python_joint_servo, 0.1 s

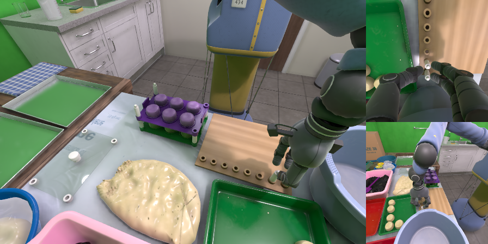R joints 109 0 -118 75 -68 29 -7, 832 147 100, -7 1 -100, -99 14 7, 16, tips 0 -20 177, 15 19 178, -15 19 178. Torso joints 563. Camera 1119 -44 520, -66 -20 -72, -27 96 -2
arm.servo_j([1.898, -0.004, -2.055, 1.307, -1.191, 0.503, -0.115])
arm.gripper.move(0.016)
arm.move_thumb(0.000, -0.020, 0.177)
arm.move_index(0.015, 0.019, 0.178)
arm.move_middle(-0.015, 0.019, 0.178)
torso.move(0.563)

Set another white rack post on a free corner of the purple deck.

arm.servo_j([1.894, -0.006, -2.071, 1.313, -1.168, 0.500, -0.104])
arm.gripper.move(0.017)
arm.move_index(0.015, 0.018, 0.178)
